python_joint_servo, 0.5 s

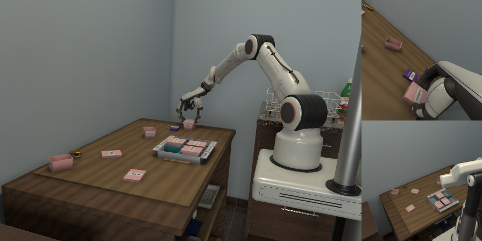R joints 53 49 68 27 57 -98, 602 -514 67, 1 -2 -100, 100 8 1, 55, tips 21 23 176, 34 100 178, 9 100 178, -14 58 86, -31 57 79. Torso joints 502. Base. Camera 153 1012 459, 30 -92 -25, -95 -32 4
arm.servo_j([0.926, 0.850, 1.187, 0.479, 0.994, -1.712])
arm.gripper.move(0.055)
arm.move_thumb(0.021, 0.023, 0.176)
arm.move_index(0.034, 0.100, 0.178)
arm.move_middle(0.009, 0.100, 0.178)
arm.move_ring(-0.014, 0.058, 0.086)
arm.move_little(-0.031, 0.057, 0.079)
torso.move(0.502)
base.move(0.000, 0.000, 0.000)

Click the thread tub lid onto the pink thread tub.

arm.servo_j([0.928, 0.858, 1.169, 0.453, 1.020, -1.696])
arm.gripper.move(0.041)
arm.move_thumb(0.021, 0.024, 0.176)
arm.move_index(0.034, 0.099, 0.178)
arm.move_middle(0.009, 0.098, 0.177)
arm.move_little(-0.030, 0.057, 0.079)
